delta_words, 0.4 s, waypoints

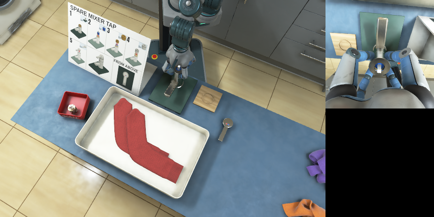R 68 918 573, 0 100 0, -38 0 93, 47, tips 0 -32 157, 31 0 157, 0 33 156, -34 0 157. Base. Camera 1057, 0 92 39, 100 0 0

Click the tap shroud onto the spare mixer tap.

R left 1 up 4 near 1 tipaway 0 close 14t500528486i462500477m500459477r541500477 B500500500
